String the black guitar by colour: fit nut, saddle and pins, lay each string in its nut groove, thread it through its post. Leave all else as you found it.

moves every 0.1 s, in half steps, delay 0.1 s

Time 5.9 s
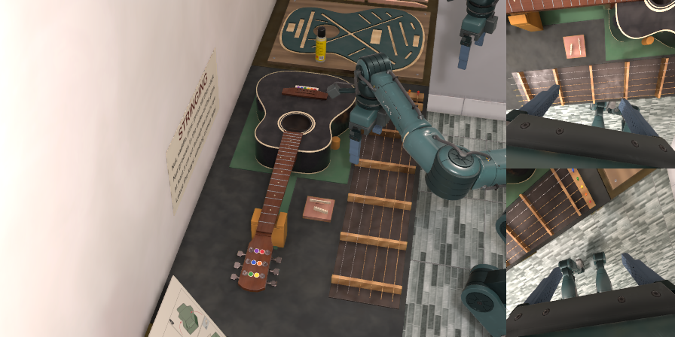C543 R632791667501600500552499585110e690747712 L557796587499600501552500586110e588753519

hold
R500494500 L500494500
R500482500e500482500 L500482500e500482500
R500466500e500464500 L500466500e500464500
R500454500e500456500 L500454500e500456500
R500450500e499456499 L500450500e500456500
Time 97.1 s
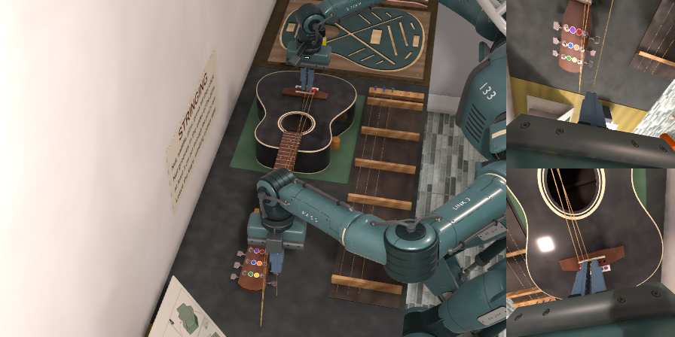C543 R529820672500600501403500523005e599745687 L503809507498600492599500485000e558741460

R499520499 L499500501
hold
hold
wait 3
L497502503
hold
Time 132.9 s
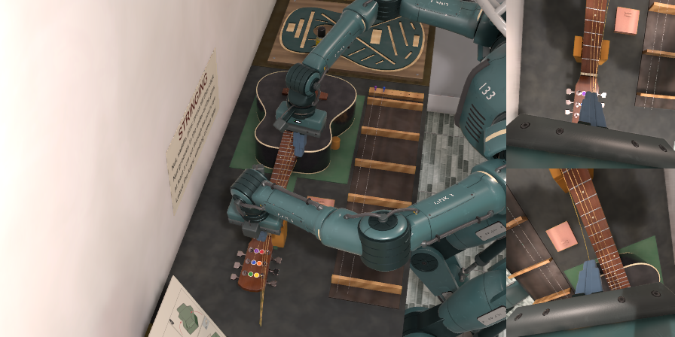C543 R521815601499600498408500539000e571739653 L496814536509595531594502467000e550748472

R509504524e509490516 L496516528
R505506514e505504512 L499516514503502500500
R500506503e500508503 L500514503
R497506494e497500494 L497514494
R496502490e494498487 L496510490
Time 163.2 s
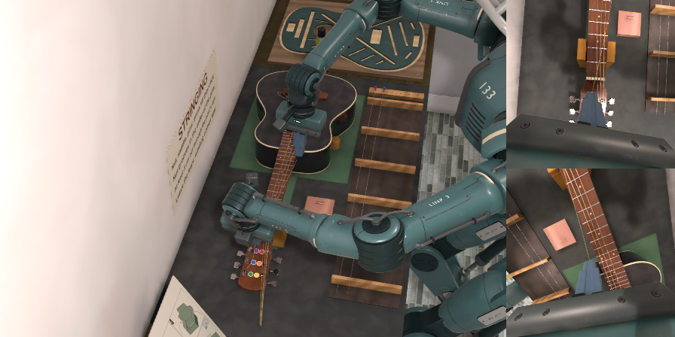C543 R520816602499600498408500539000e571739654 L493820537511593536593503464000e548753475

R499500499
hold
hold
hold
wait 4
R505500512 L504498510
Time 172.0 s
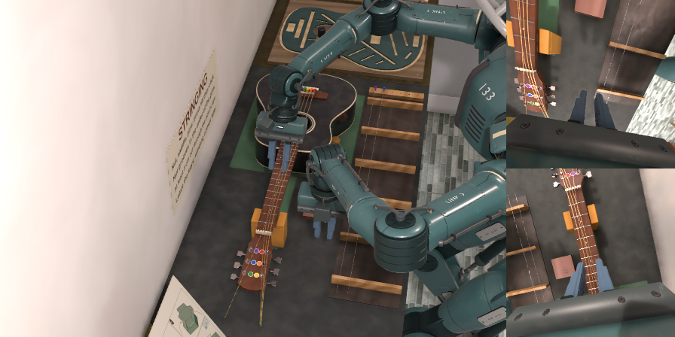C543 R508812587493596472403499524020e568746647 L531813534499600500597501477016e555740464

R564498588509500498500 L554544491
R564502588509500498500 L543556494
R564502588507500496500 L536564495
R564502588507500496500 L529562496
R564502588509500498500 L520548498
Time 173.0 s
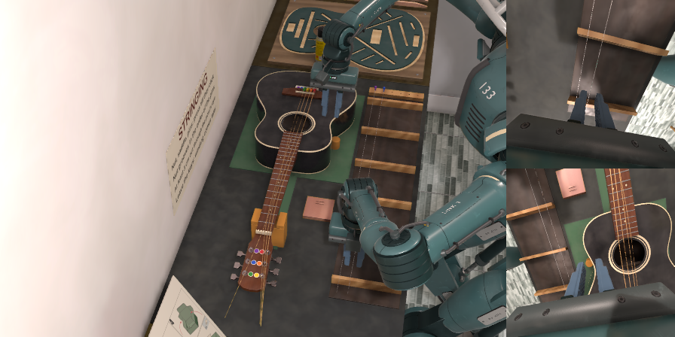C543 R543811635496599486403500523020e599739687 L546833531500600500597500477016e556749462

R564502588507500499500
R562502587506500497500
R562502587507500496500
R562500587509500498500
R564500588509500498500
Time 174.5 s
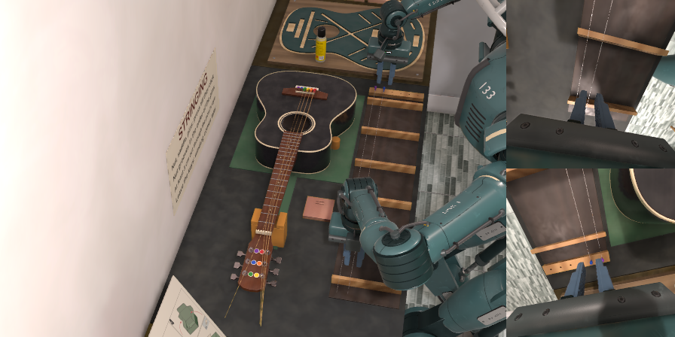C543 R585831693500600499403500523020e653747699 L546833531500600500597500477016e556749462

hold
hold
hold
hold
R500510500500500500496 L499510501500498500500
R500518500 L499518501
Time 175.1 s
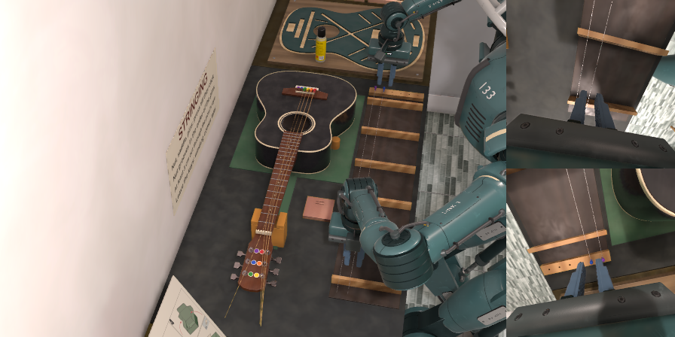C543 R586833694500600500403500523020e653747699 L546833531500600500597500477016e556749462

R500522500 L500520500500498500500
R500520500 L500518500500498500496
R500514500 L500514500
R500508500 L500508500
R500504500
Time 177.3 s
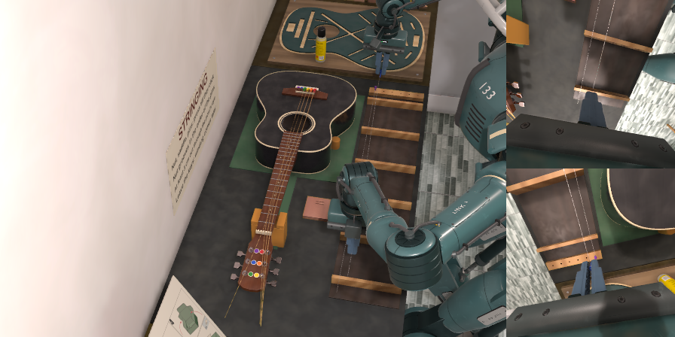C543 R580820691500600500403500523005e652747699 L544818529500600500598500479000e560743457

R419454473e422484503 L445446469497498500500
R409478469e407484498 L432468467494496500500
R404492468e401486492 L427482467494496500500
R402500467e403488485 L422492465496496501500
R402502467 L422494465496496501500
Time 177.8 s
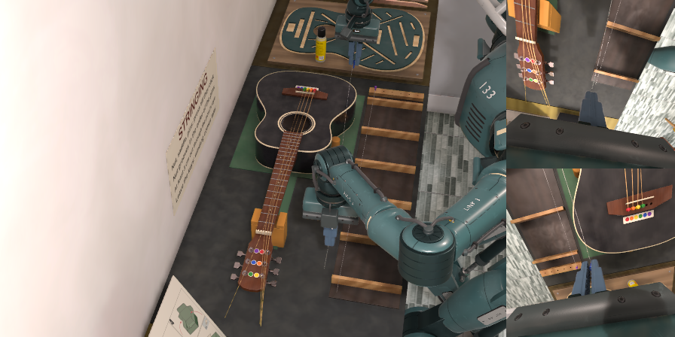C543 R558809684500600500403500523005e631743699 L529804520500600497598499481000e563737455

R404502468 L422494465494494503500
R404502468 L422494465494494503500
R412502469 L431498468496496501500
R425506474501500501500 L443502473496496501500
R447516483 L458512481
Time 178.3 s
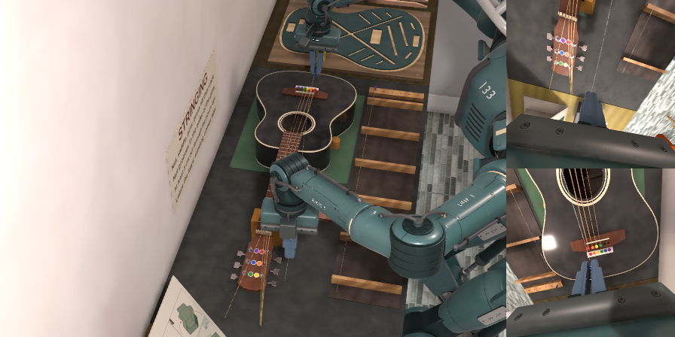C543 R533810675501600499403501523005e604742690 L509803511500600493599499485000e559737459

R469528490 L474524489
R486530496 L487530495499500501500
R497526500 L497526500
R501516501 L501514501
hold
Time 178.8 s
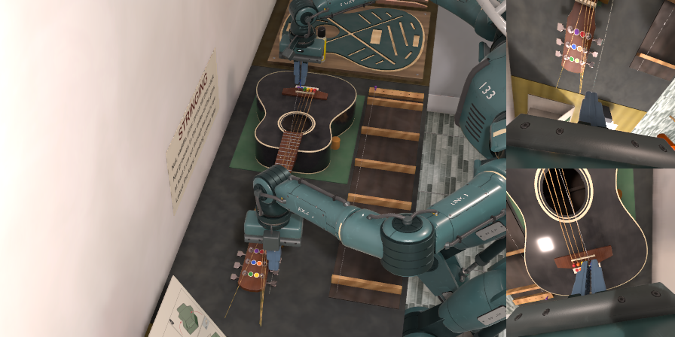C543 R524816673500600500403500523005e596745686 L502808508499600492599500487000e557739462

L500500500
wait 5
R500502500
R500506500
R500510500
R500510500
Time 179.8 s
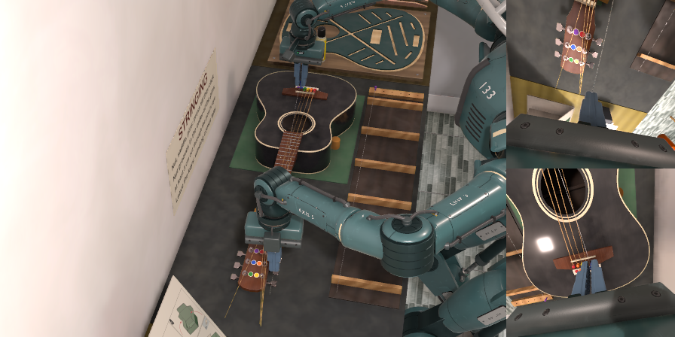C543 R525818673500600500403500523005e596746686 L502809508499600492599500487000e557740462

R501510499
R501512499
R500512500
R500512500
R500516500 L499500501
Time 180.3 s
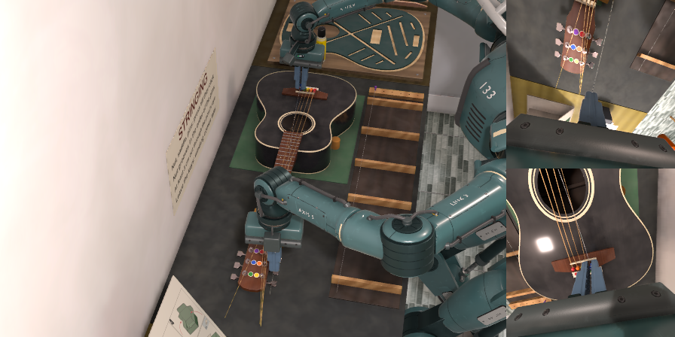C543 R525820673500600500403500523005e596747685 L502809508499600492599500487000e557740462

R500520500
R500524500
R499518499
hold
hold
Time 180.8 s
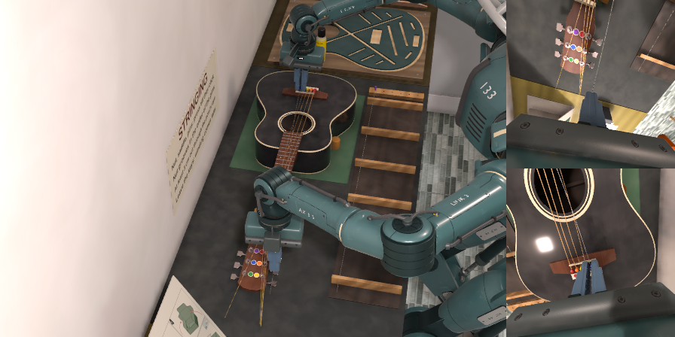C543 R525821673500600500403500523005e596748685 L502809508499600492599500487000e557739462

hold
hold
hold
L496502501
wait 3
R499508499
R500502500499500501510 L499500501
R499502499499500501508
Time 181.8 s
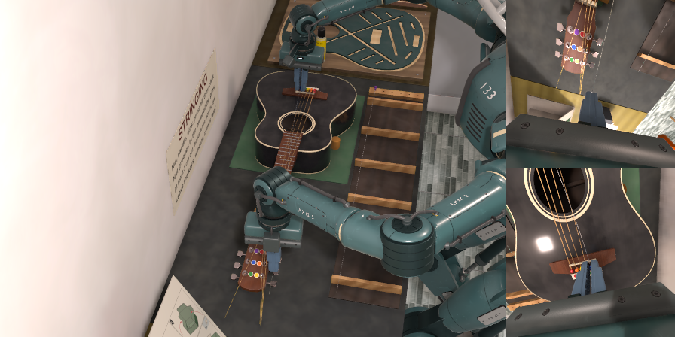C543 R525821673500600501403500523005e596747685 L502809508499600492599500487000e557740462

hold
R503502497
R503500497
R503486500
R503474500
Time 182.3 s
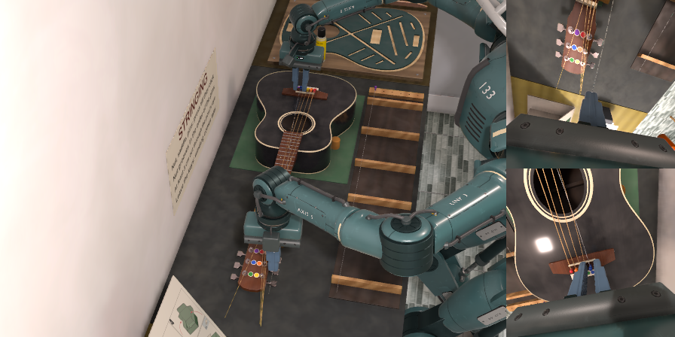C543 R525821673500600500403500523013e596747685 L502809508499600492599500487000e557740462

R497478500
R493490501
R489498502
R487502504
R491510502
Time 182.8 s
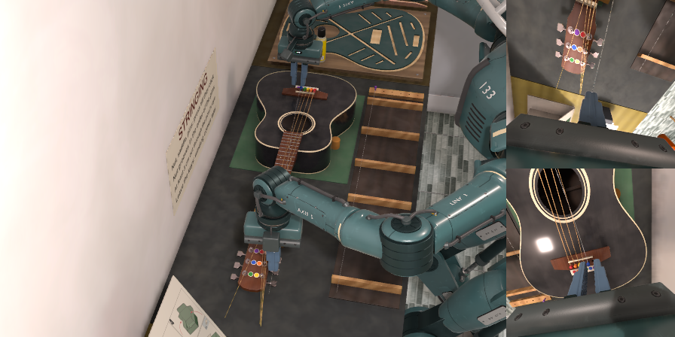C543 R523817673500600500403500523013e596746685 L502809508499600492599500487000e557740462

R496514501e493500495
R499516501 L500500497
R500516500
R501518499
R501524499 L499500499
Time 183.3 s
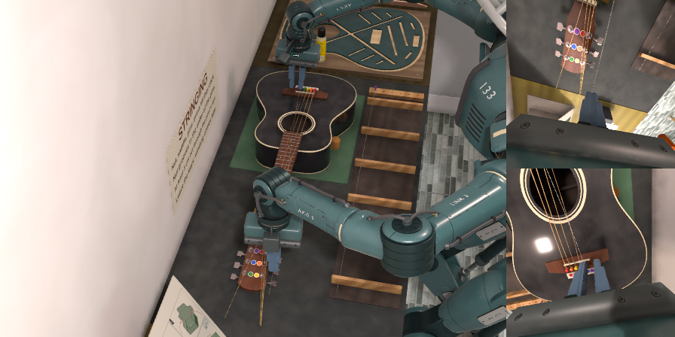C543 R522820674499600500403499523013e594746684 L502809508499600492599500486000e557740462

R503530500
R503536500
R504542502
R504548502
R503544500
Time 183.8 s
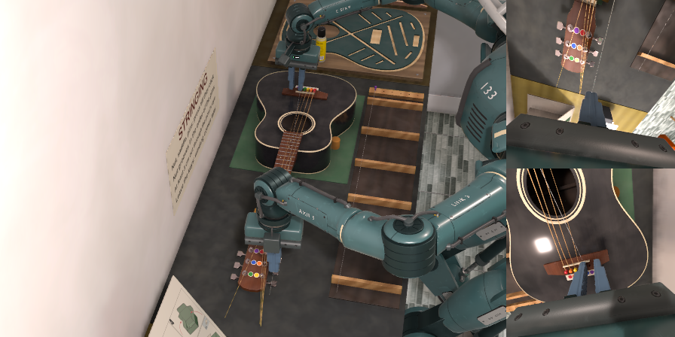C543 R522822674499600500403499523014e593747683 L502808508499600492599500486000e557740462

L497502500
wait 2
R503528500
R503512497
R501480489
R497452470496500501500
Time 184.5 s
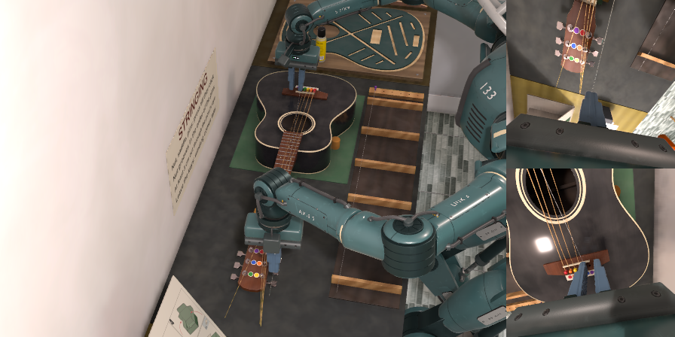C543 R522822674500600500403500523013e593747683 L502809508499600492599500487000e557740461

R492452434491498502500
R489478405489498502500 L500500500
R487494390487498504500
R488498386486496502500
R490498385486496502500e469500472
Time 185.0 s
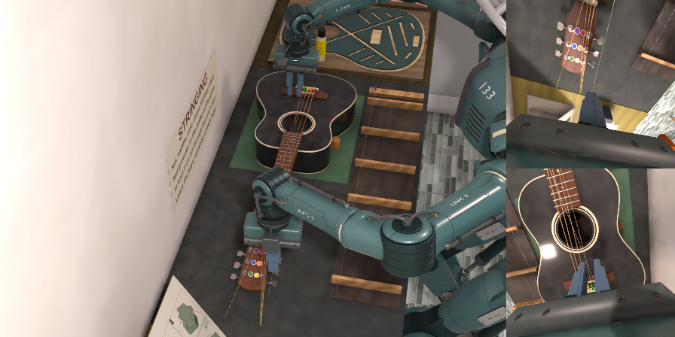C543 R519814654498600493402500522013e591745681 L502809508499600492599500487000e557740462

R488498386486498502500e466500469
R488500386486498502500
R487500388487496504500
R487498388487496504500
R490498388487496501500
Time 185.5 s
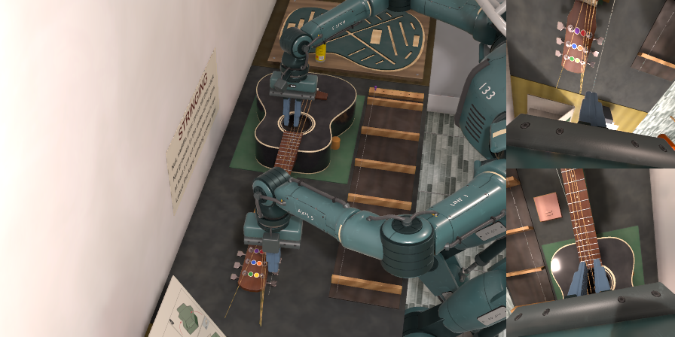C543 R516813623496598480402500519013e582746672 L502809508499600492599500487000e557740462

R490498388486496502500
R488498389487498504500
R488500389487498504500
R488498389486496502500
R489498396487496504500
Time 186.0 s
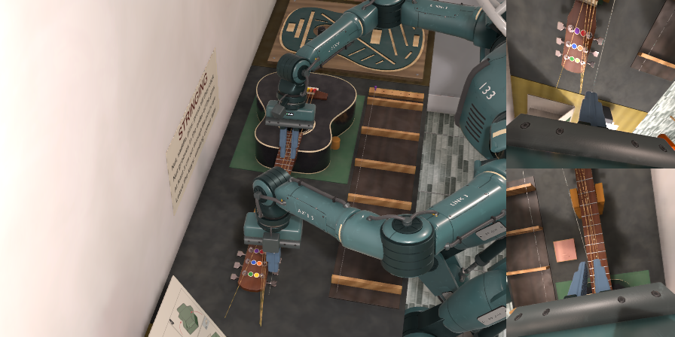C543 R513813592495595468401500516013e572749657 L502809508499600492599500487000e557740462

R490500409489498502500
R492500434
R495498462496500501500
R498498483
hold
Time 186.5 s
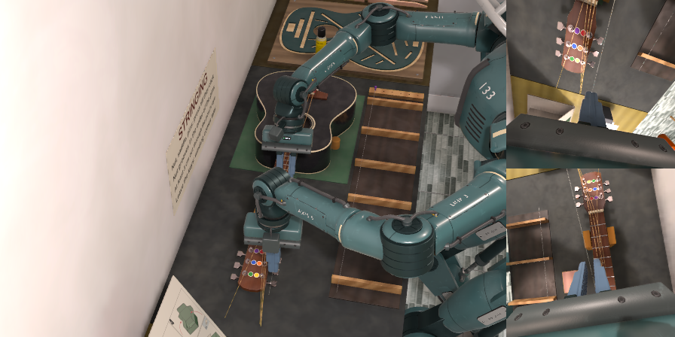C543 R511813572495592461401500514013e567752644 L502809508499600492599500487000e557740462

hold
hold
hold
L501500499
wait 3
R501512501
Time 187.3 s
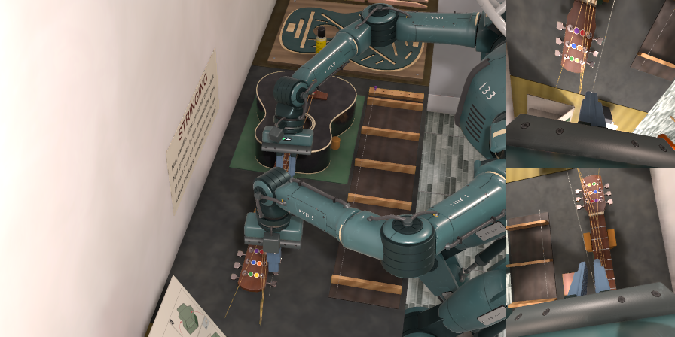C543 R511812571494591460401500514013e567752644 L502809508499600492599500487000e557740461

R503522500
R503518500
R500508500
hold
hold
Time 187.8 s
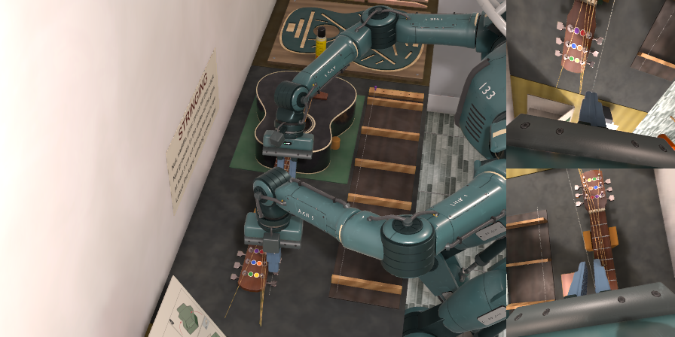C543 R511816571494591460401500514013e568754644 L502809508499600492599500487000e557740461

R500500500500498500487
hold
R500500500500500500500
hold
hold
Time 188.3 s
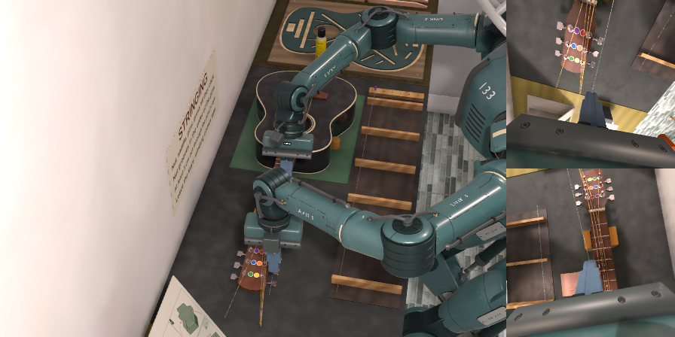C543 R511816571494591460401500514000e568754644 L502809508499600492599500487000e557740461

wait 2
R501500501503502500500 L500500503
R501500507509506498500 L500500508503502500500
R502500514514510495500 L498502518507504499500
R505500520522512494500 L497504524509504498500
R506500522524514494500 L496504528509504498500e492500510
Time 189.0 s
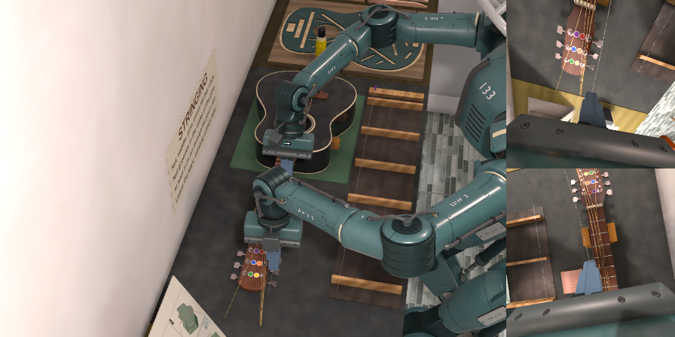C543 R511816573494594466402501518000e567752643 L502809509499600494599500485000e557740462

R506498524526516493500 L494502529510504499500e492500510
R507500526527518491500 L496502531510504499500e492502510
R506500527526516493500 L494504532511504498500e489502515
R507498534523514495500e496478487 L494506541513506496500
R511498544517510495500e501482507 L492506551517508498500
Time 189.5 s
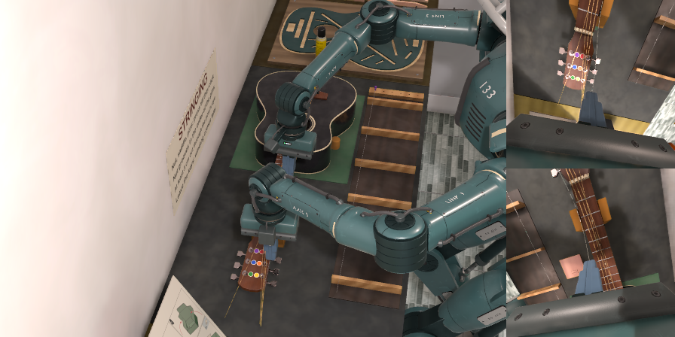C543 R513816579497599490405501532000e565746638 L501810518501600503598500481000e554740465

R514496557509506498500e507484534 L491506565521510497500
R518500570 L488510576526512496500
R518496576 L486510583530514494500
R515496573 L488512579530514494500
R514500560 L488512565524510497500
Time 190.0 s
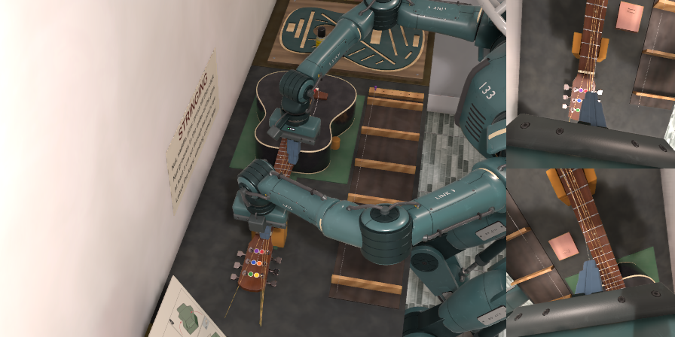C543 R517815596499600498407500537000e569742649 L498812536507597524596501471000e549745473

R512502546 L491512549517508498500
R508504530 L497512532510504499500
R505508517 L501516518
R501508504 L500516503
R499504496 L497512494
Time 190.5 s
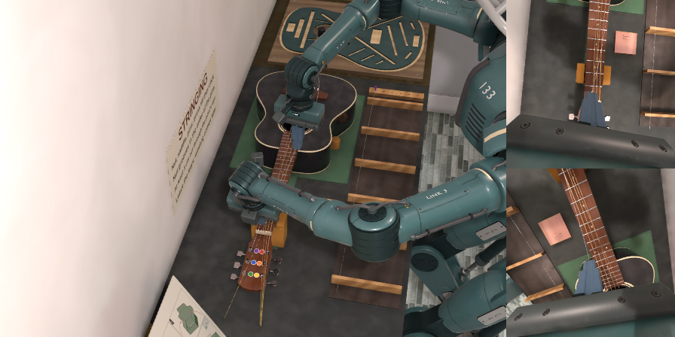C543 R520815607499600498407500537000e573741658 L496816548511592537594503466000e546750479

R496502490 L496508490
R495502488 L496506490
R498500491 L498504491
hold
hold
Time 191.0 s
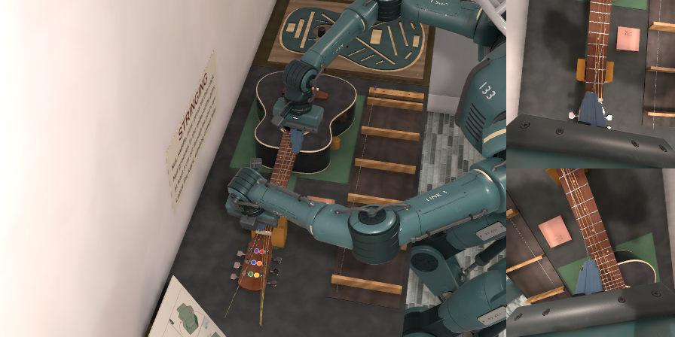C543 R519816605499600498407500537000e572742656 L495818546511592537594503466000e547752478

hold
hold
hold
hold
hold
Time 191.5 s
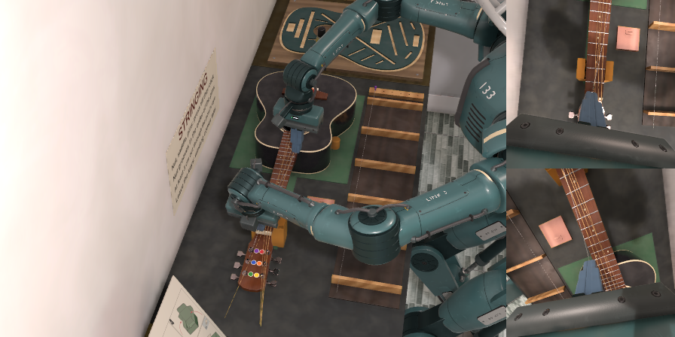C543 R519816605499600498407500537000e572742656 L495818546511592537594503466000e547752478

hold
R499500499 L499500499
R499500496 L497502497
R499500496 L497502497
R499500496 L500502497
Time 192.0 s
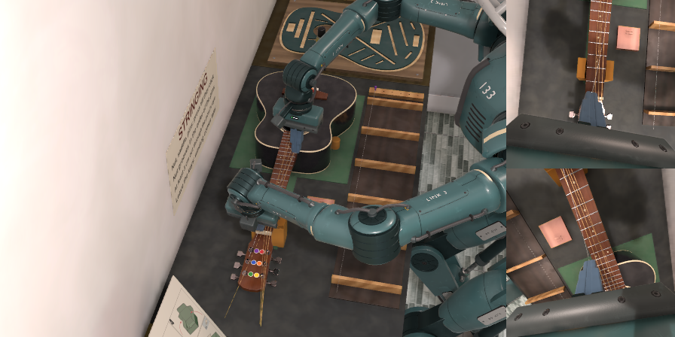C543 R519816605499600498407500537000e572742656 L495818546510592537594503466000e547752478

R497500494 L499502496
R497500494 L497502494
R499500493 L497502494
R499500493 L497502494
R498500491 L498504491
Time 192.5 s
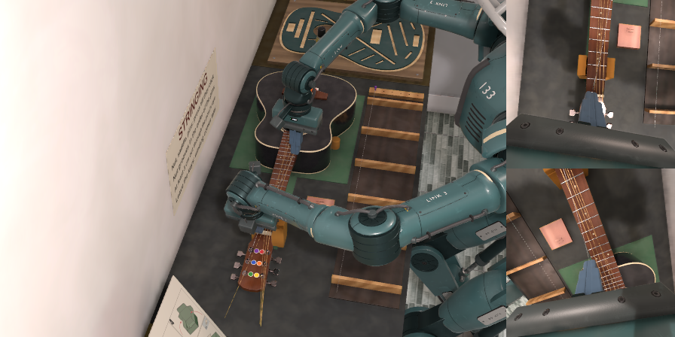C543 R518816603499600498407500537000e571742655 L495819544511592537594503466000e547752478

R496500493 L498504491
hold
R499500499
L500500500
hold
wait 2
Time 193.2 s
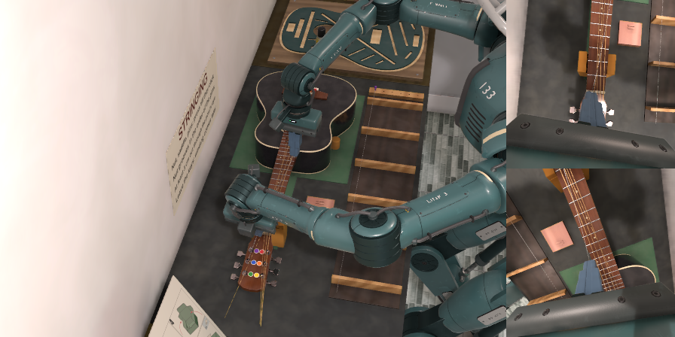C543 R518816602499600498407500537000e570742653 L494819543511592537594503466000e547752478

R496500490 L496504490
R492500480 L492510480
R491500476 L490512474
R491500478 L493510477
L495506486
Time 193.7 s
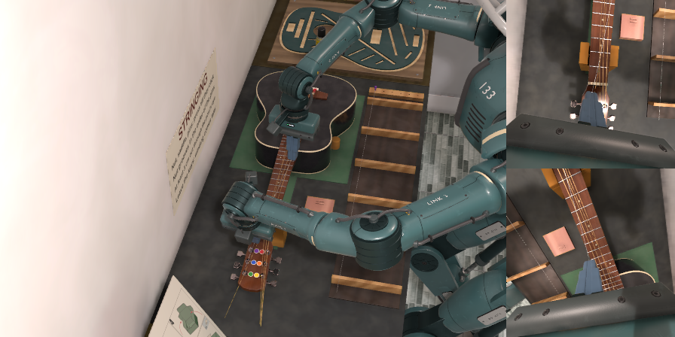C543 R516816598499600498407500537000e569743650 L493821539511592537594503466000e547753477

R499500496
hold
R500500500
hold
hold
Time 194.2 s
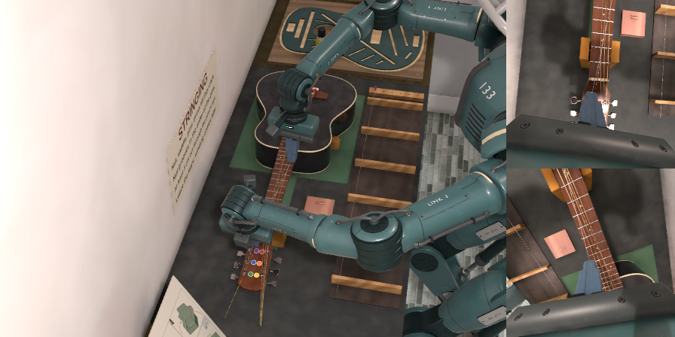C543 R516816597499600498407500537000e568743649 L492822537511592537594503466000e548754476

hold
hold
hold
R500500503
hold
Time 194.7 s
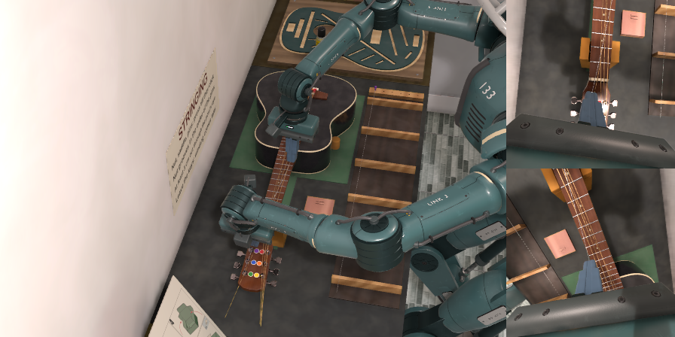C543 R516816597499600498407500537000e568743649 L492822538511592537594503466000e548754476

hold
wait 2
L499500499500500500510
L499498499500500500508
hold
L499498496
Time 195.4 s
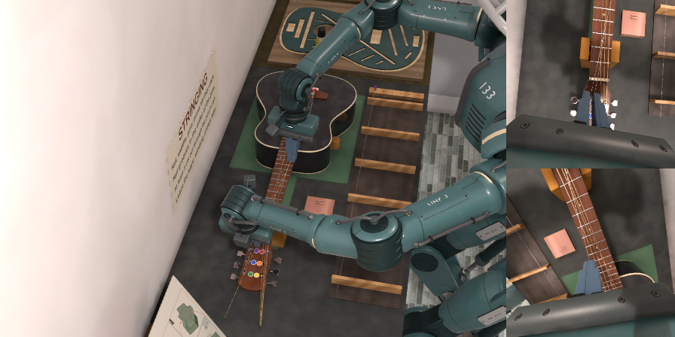C543 R516816597499600498407500537000e569743649 L492822537511592537594503466006e548754476

L498502491
L495502488
R493500490500498500500 L496492490
R488502478 L499482493497500500534
R483502467499496501500 L503478497489498502500
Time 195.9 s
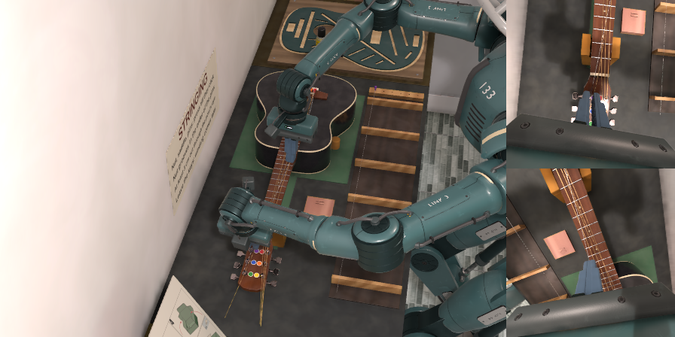C543 R515816596499600498407500536000e568743648 L491820535510593536594503466006e548754476

R476504462496494501500 L507480505480494505500e494466505
R474504459496496501500 L511480509476492506500
R475506458494496503500 L514480512470490506500
R475506458488492505500 L515482513469490507500
R474510456481490506500 L513482515470492506500
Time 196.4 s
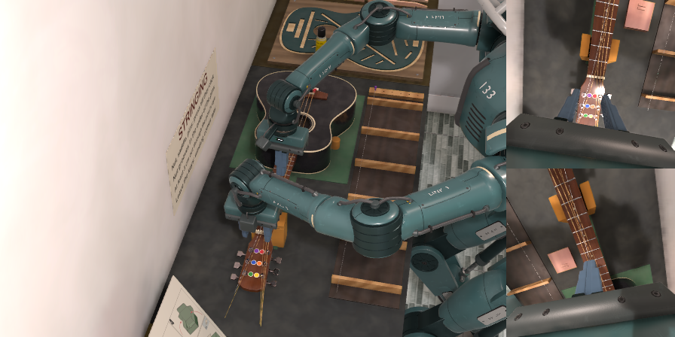C543 R509817585498600493405500532000e565746637 L494815537504599516596501472040e547746477

R474512456477490507500 L509484510477494505500
R474512456477490507500 L507488507483494505500
R478510464480492508500
R484508474484494506500 L501500501497500500500
R491504487 L499500499
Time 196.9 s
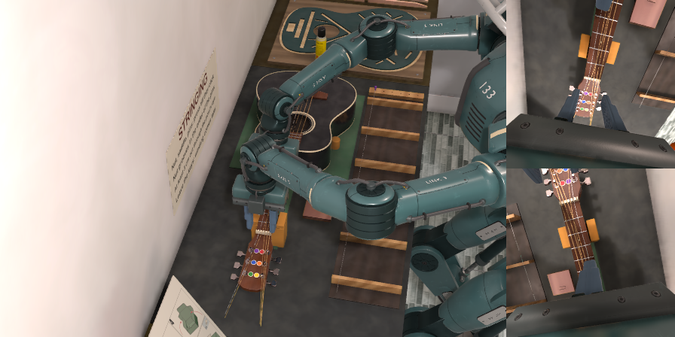C543 R502821574494596474403500524000e565753632 L496812539500600500597500477040e544741483

L500500500
hold
R500500500
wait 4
R500500497
hold
hold
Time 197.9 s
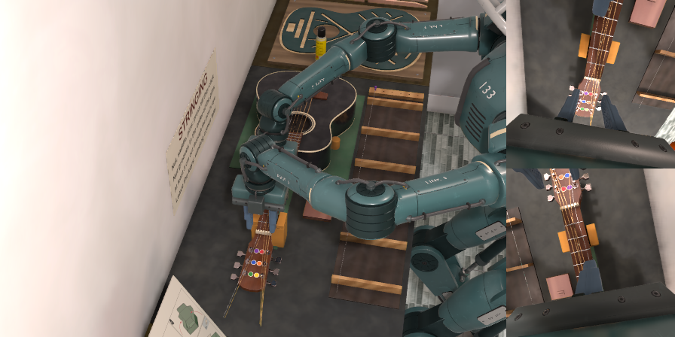C543 R501821573493596472403500523000e565754631 L496812539500600500597500476040e544741483

hold
R500498500497500500510 L511500498500500500476
R499496499497500500508 L526500496
R500496497500500500500 L544498492
R499498496 L560498492e517490463
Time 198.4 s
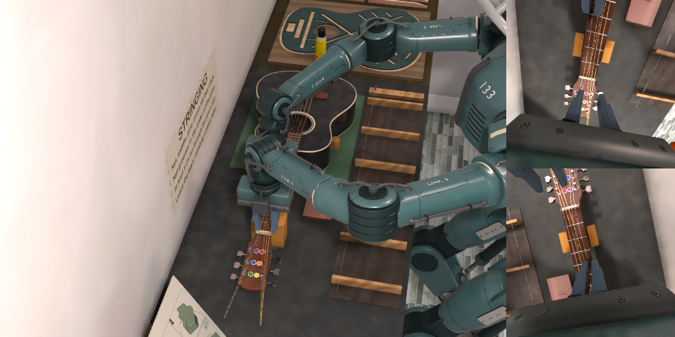C543 R501820572493595471403500523006e565754631 L500812539500600500597500476021e545741481

R498496491 L570500491e520488460
R498492489 L571500489e520492463
R501484499 L571500489e520494466
R506476516500500500514 L571500489e520494468
R516468542 L571502489499498499500
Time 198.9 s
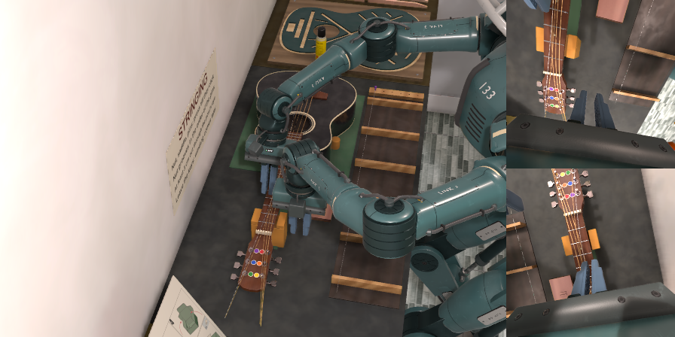C543 R501818571493596471403500523006e565753630 L519812536500600500597500476016e551738471

R528462564501500499500 L570504491
R544472581504500499500 L567514490
R556490592507498499500 L563528492501500499500
R562500598507498496500 L547546492
R563500596507500496500 L530558494
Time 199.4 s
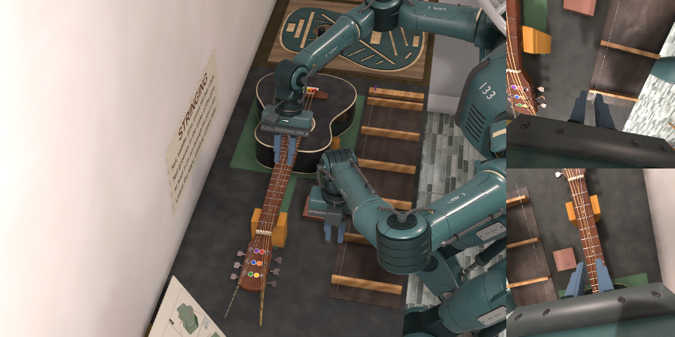C543 R512811592493597475403499523020e570747652 L536816533500600500597500477016e556740463

R563502596507500496500 L519566497
R563504596507500496500 L513564499e489520512
R562502595509500498500 L507550499e492512510
R562502595507500499500 L503532500e495514507
R563502596506500497500 L501516499
